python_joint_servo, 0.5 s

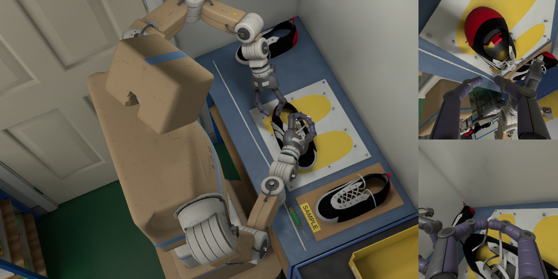R joints 13 1 -49 70 2 1 136, 458 82 131, 70 69 -18, 50 -66 -56, 0, tips 0 -7 130, 0 6 131. L joints 60 42 -80 95 -56 2 -86, 364 145 127, -2 -57 -82, 76 -54 35, 20, tips 0 19 146, 0 -18 146. Torso joints 621. Base. Camera 51 -580 1660, 5 43 -90, 92 -37 -12
right.servo_j([0.233, 0.009, -0.855, 1.224, 0.034, 0.015, 2.369])
right.gripper.move(0.000)
right.move_thumb(0.000, -0.007, 0.130)
right.move_index(0.000, 0.006, 0.131)
left.servo_j([1.049, 0.739, -1.394, 1.663, -0.979, 0.040, -1.500])
left.gripper.move(0.020)
left.move_thumb(0.000, 0.019, 0.146)
left.move_index(0.000, -0.018, 0.146)
torso.move(0.621)
base.move(0.000, 0.000, 0.000)

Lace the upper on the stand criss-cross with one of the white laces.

right.servo_j([0.387, -0.123, -0.846, 0.843, -0.007, 0.199, 2.369])
right.move_thumb(0.000, -0.002, 0.127)
right.move_index(0.000, -0.002, 0.125)
left.servo_j([1.048, 0.739, -1.393, 1.665, -0.979, 0.040, -1.499])
left.move_thumb(0.000, 0.018, 0.146)
left.move_index(0.000, -0.017, 0.147)
